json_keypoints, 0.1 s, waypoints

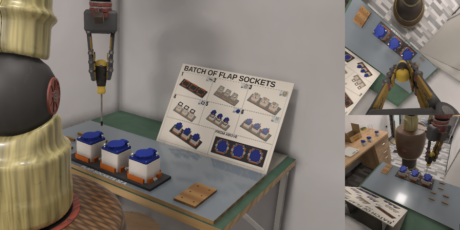R 556 335 287, 0 0 -100, -68 73 0, 31. Camera -309 -507 559, 79 53 -31, 57 -82 5
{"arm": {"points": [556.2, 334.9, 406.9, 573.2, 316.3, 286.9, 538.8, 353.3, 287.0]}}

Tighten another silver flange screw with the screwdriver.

{"arm": {"points": [554.7, 335.4, 407.0, 574.0, 328.1, 287.0, 534.8, 342.0, 287.0]}}
